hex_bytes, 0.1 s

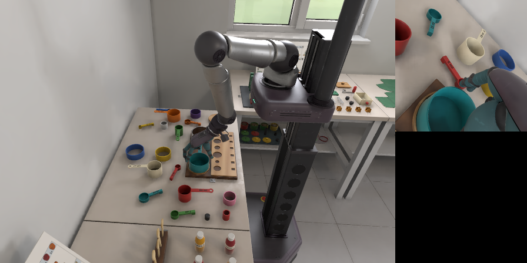R 18 773 862, 0 100 1, -99 0 -13, 96, tips 15 -10 123, 23 102 125, 6 104 125, -10 40 66, -21 40 59. Base. Camera 845, 1 59 81, 100 -2 0

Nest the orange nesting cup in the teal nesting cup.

75C8297477F08178AB162800800800800800800800800800800800800800800800800800800
